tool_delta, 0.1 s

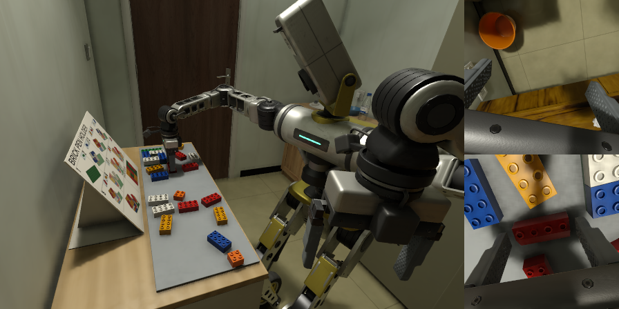R -223 493 903, 0 100 0, -37 0 93, 75. L 177 256 228, 0 100 0, 100 0 -10, 110. Base. Camera 1331, 3 43 90, 100 -6 0

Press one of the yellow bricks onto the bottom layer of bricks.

R500500510500500501500 L500500500 B500500500
